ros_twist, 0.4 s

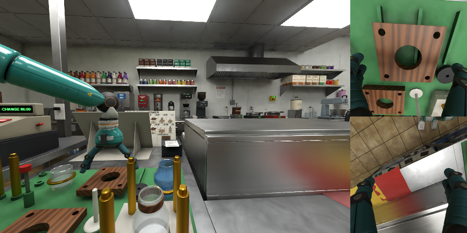R 377 -321 360, 0 0 -100, 0 100 0, 126, tips 0 -75 146, 12 74 147, -12 74 147. L 501 379 69, 0 0 -100, 39 -92 1, 126, tips 0 88 137, 12 -86 139, -12 -87 139. Base. Head 19 4. Camera 195 30 282, 94 33 -7, 33 -95 0

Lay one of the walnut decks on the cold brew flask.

right_twist: {linear: {x: 0.000, y: 0.000, z: 0.000}, angular: {x: 0.00, y: 0.00, z: 0.00}}
right_gripper: {position: 0.126}
right_thumb: {thumb_x: 0.000, thumb_y: 0.000, thumb_z: 0.000}
right_index: {index_x: 0.000, index_y: 0.000, index_z: 0.000}
right_middle: {middle_x: 0.000, middle_y: 0.000, middle_z: 0.000}
left_twist: {linear: {x: 0.000, y: 0.000, z: -0.058}, angular: {x: 0.02, y: 0.01, z: -0.02}}
left_gripper: {position: 0.126}
left_thumb: {thumb_x: 0.000, thumb_y: -0.013, thumb_z: 0.008}
left_index: {index_x: 0.000, index_y: 0.011, index_z: 0.005}
left_middle: {middle_x: 0.000, middle_y: 0.013, middle_z: 0.008}
cmd_vel: {linear: {x: 0.000, y: 0.000}, angular: {z: 0.000}}
head: {pan: 0.00, tilt: 0.00}
